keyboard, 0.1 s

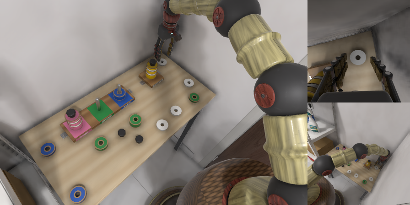R 139 734 815, 0 100 0, 84 0 54, 64. Base. Camera 793, 10 82 56, 99 -12 0

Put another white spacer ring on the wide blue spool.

> f9 s1
